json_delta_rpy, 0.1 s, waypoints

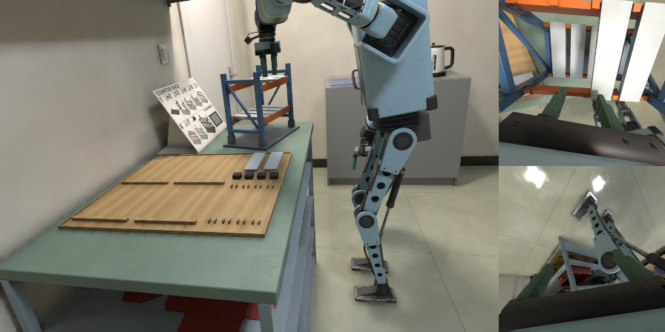R 27 -334 513, 17 52 -83, -77 60 22, 110. L 436 136 1130, 0 0 -100, -46 -89 0, 54. Base. Camera 196 1519 1271, 24 -90 -36, -97 -22 -10

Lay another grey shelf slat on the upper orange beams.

{"right": {"position": {"x": 0.9, "y": -0.1, "z": -0.6}, "rotation": {"roll": 0.6, "pitch": 0.2, "yaw": 0.1}}, "left": {"position": {"x": -32.7, "y": 44.2, "z": -0.6}, "rotation": {"roll": 0.0, "pitch": 0.2, "yaw": -7.5}}, "base": {"forward": 0.0, "left": -0.1, "turn_left": 0.0}}
